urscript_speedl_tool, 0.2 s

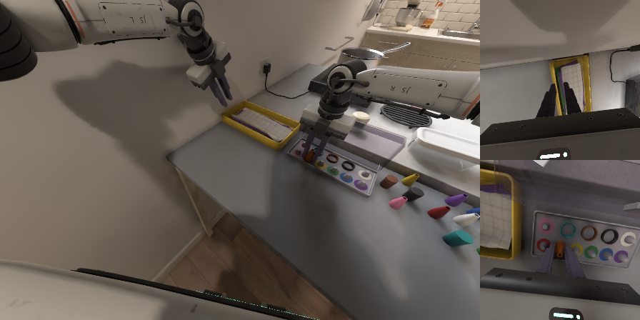R 244 403 383, 1 100 0, 77 -1 -64, 25. L -50 283 548, 26 90 35, 59 -43 68, 20. Base. Head 10 48. Camera 425, 0 74 67, 100 0 0

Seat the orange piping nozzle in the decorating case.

speedl(in_tool([0.000, 0.000, 0.000, 0.00, 0.00, 0.00]), a=5) # right
rq_move(176) # right
speedl(in_tool([0.000, 0.000, 0.000, 0.00, 0.00, 0.00]), a=5) # left
rq_move(215) # left
set_base([0.000, 0.000, 0.00])
set_head([0.00, 0.00])
